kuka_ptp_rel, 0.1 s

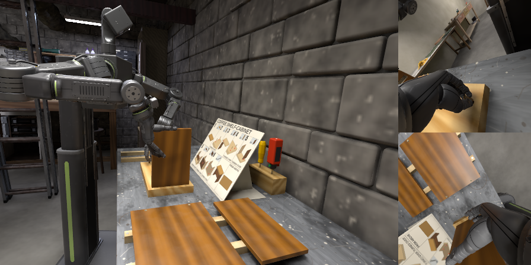R joints 114 114 -122 130 -97 61 -14, 379 -382 230, 77 48 -42, -36 -22 -91, 81, tips 13 -10 103, 18 89 104, 3 90 105, -11 90 102, -24 88 86. L joints 72 25 -119 115 80 -30 -33, 255 -30 53, -2 -4 -100, 47 88 -5, 2, tips 13 -31 105, 20 -45 105, 6 -46 105, -8 -34 55, -18 -33 50. Torso joints 780. Base. Camera 444 -1114 406, 5 98 -19, 100 -4 5

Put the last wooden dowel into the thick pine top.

L: PTP_REL {A1 0.15, A2 0.08, A3 0.06, A4 0.02, A5 0.34, A6 -0.06, A7 -0.25}
L: GRIP(0.0)
